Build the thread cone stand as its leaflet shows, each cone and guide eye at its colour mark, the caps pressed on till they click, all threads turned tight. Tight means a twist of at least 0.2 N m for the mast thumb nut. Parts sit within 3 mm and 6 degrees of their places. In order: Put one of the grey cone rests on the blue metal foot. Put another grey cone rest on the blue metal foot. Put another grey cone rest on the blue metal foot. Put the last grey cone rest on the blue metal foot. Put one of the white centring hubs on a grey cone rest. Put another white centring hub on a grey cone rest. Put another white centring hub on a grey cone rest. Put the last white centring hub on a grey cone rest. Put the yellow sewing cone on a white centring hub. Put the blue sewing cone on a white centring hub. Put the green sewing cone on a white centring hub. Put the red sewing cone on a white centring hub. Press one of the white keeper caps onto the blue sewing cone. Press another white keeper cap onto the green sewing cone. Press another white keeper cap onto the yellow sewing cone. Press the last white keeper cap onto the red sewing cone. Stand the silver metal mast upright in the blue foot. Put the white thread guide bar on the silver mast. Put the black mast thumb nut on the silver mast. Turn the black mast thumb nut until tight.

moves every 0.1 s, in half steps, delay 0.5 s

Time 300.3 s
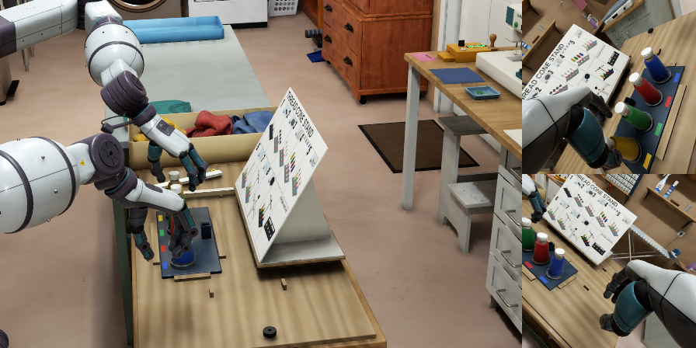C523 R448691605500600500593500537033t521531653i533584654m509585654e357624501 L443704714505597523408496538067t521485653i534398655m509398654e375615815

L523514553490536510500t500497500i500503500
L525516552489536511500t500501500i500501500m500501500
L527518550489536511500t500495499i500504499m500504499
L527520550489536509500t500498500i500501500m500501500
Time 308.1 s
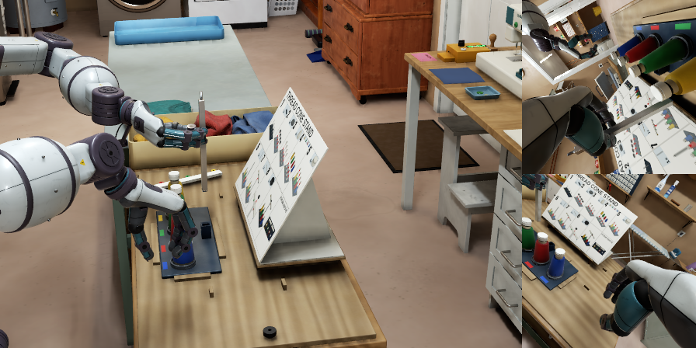C523 R448691605500600500593500537033t521531653i533584654m509585654e357624501 L458674712598512516484501599008t522456652i534428654m510428654e345656828

L499520496
L500506500
hold
hold
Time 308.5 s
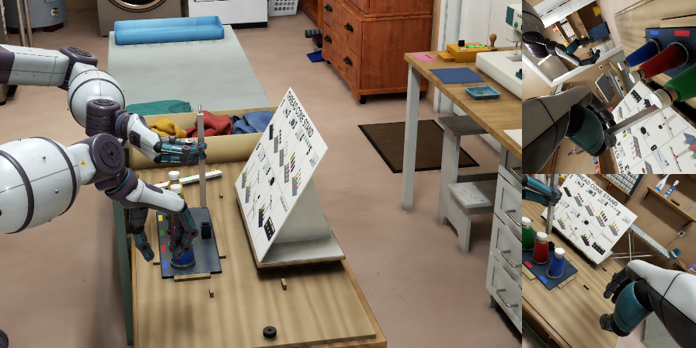C523 R448691605500600500593500537033t521531653i533584654m509585654e357624501 L459676693598513516484500599008t522456652i534428654m510428654e363665817

hold
hold
hold
L503498500502502499500
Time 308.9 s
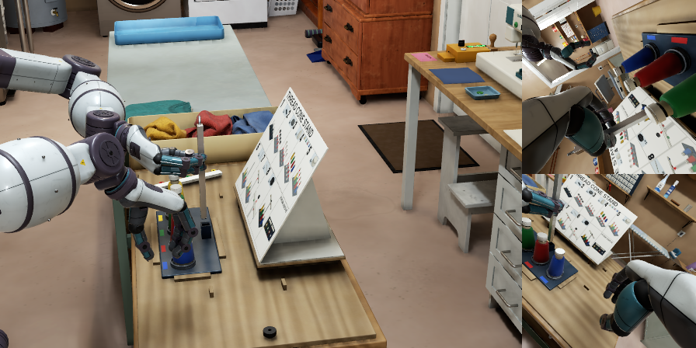C523 R448691605500600500593500537033t521531653i533584654m509585654e357624501 L459681690598512516484501599008t522456652i534428654m510428654e364669814

L507498502503502498500
L507500502
L503504500
L499510498
L497516500
L498516501
L500514500
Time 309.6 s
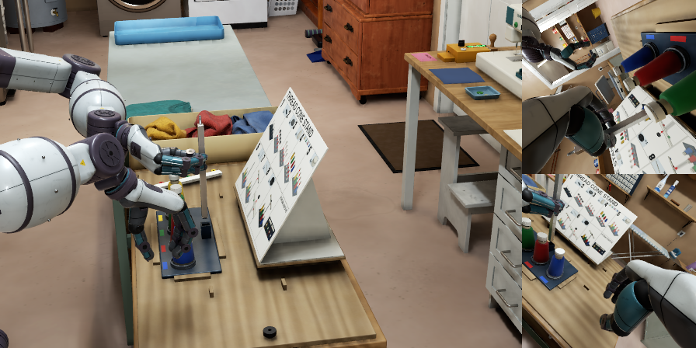C523 R448691605500600500593500537033t521531653i533584654m509585654e357624501 L460681690598511515485500599008t522456652i534428654m510428654e364668815

L500512500e500500500
L500510500
hold
L500502500
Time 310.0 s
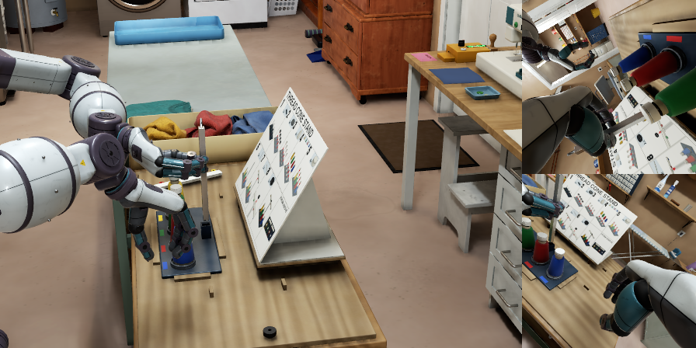C523 R448691605500600500593500537033t521531653i533584654m509585654e357624501 L460683690598511515485499599008t522456652i534428654m510428654e363670814

hold
hold
L500510500
L500520500
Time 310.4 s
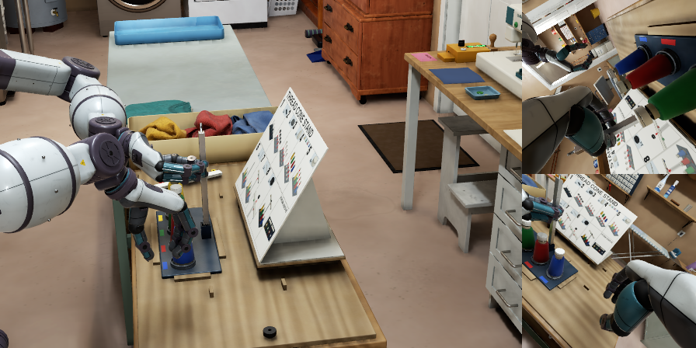C523 R448691605500600500593500537033t521531653i533584654m509585654e357624501 L460685690598511515485499599008t522456652i534428654m510428654e363670814

L500526500498502501500
L500524500
L500522500500500500500
L500516500
L500508500
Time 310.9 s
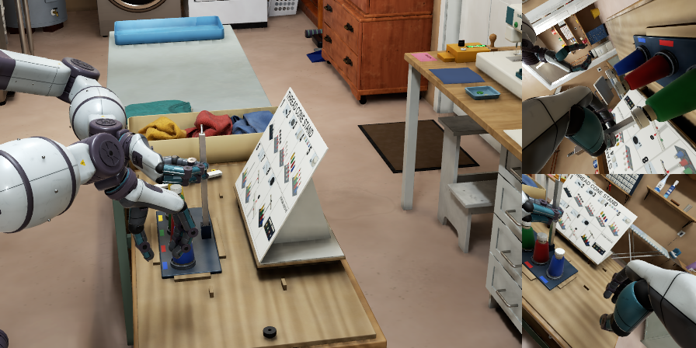C523 R448691605500600500593500537033t521531653i533584654m509585654e357624501 L460687690598511515485499599008t522456652i534428654m510428654e362671814

L500504500t502478492i498511496m498512495
Lt501493498i499504499m499504499
Lt500501500i500499500m501500500
Lm501499500
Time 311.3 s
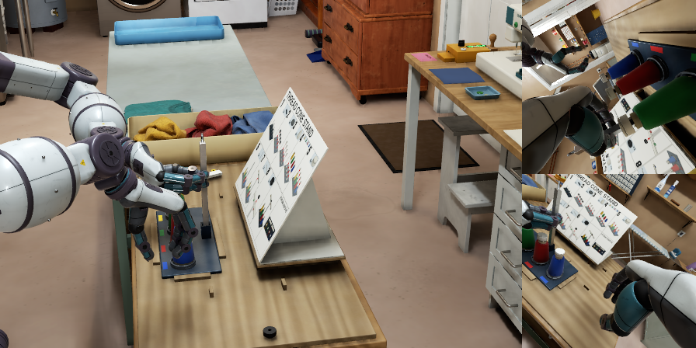C523 R448691605500600500593500537033t521531653i533584654m509585654e357624501 L460692690598512514486500599008t522456652i534428654m510428654e360674814

Li500499500
Lt500500499i500499500m500499500
Lt500502499i500497499m500497499
Lt499507500i500493500m499492499
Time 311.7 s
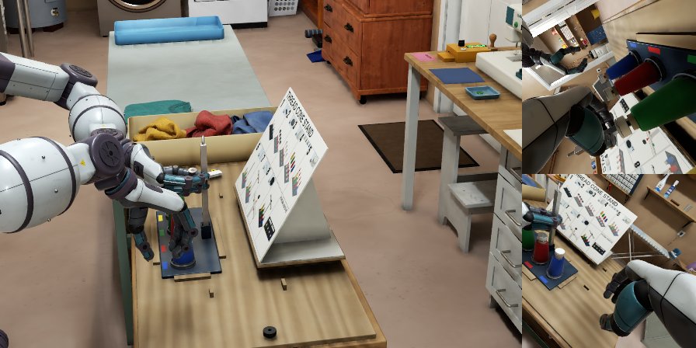C523 R448691605500600500593500537033t521531653i533584654m509585654e357624501 L460693690598512514486500599009t522457653i534427654m509427654e360675814

Lt499512500i500490500m499489499
Lt499510501i500491501m499491501
hold
hold
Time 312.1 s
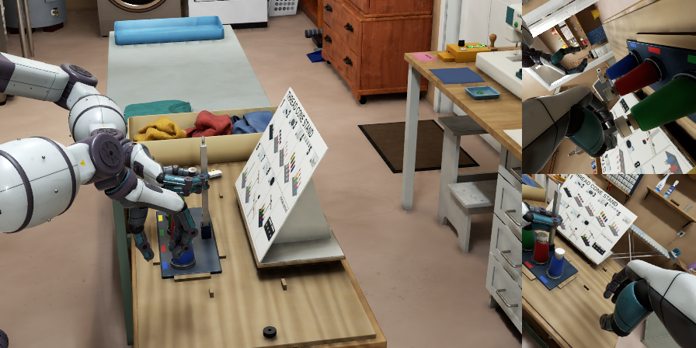C523 R448691605500600500593500537033t521531653i533584654m509585654e357624501 L460693690598512514486500599013t522458652i534425654m510425655e360675814

hold
hold
hold
hold
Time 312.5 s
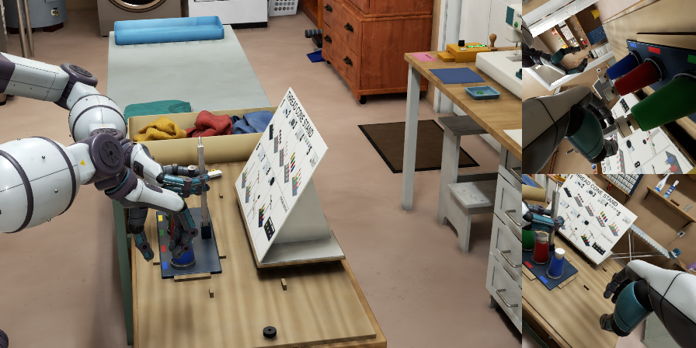C523 R448691605500600500593500537033t521531653i533584654m509585654e357624501 L460693690598512514486500599034t521469653i534415655m509415654e360675814

hold
L492494499
L479488496
L466478496
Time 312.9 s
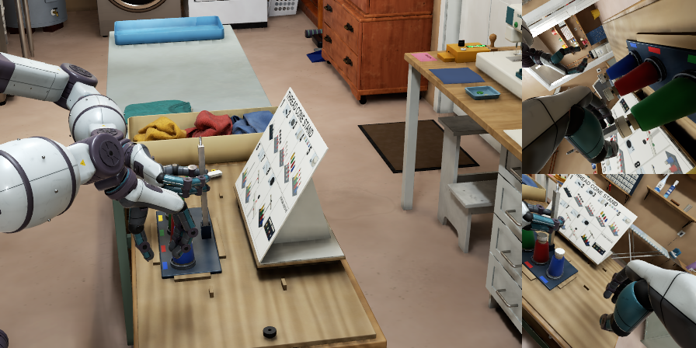C523 R448691605500600500593500537033t521531653i533584654m509585654e357624501 L460693690598512514486500599036t521470653i534414655m509414655e360675814

L459474496t500499500i500501500m500501500e496486511
L463476514496500508500
L470484533494498518500
L471488553490498526500
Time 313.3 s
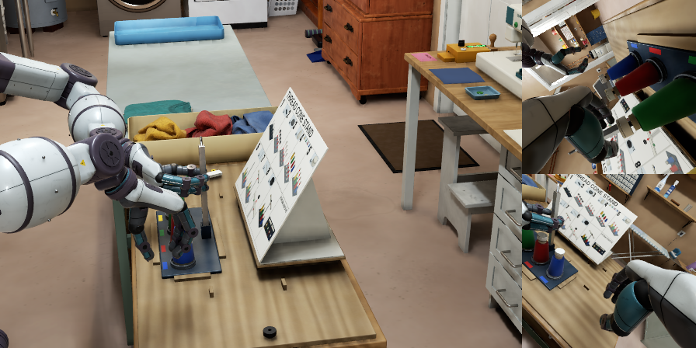C523 R448691605500600500593500537033t521531653i533584654m509585654e357624501 L459692690598512514486500599036t521470653i534414655m509414655e360675814

L468490566486498531500
L467492574486498534500
L469496575486496537500e433416550
L475502575486496537500e432416543
